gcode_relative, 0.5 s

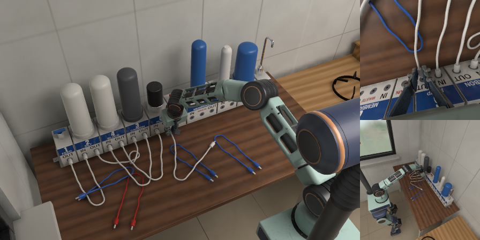R 696 227 54, 32 0 -95, -2 100 -1, 15. Base. Camera -316 605 1298, 62 -26 -74, -39 -92 -1

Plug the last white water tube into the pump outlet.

G91 G1 X8.4 Y0.2 Z0.9 A0.0 B0.0 C0.0 S0.0
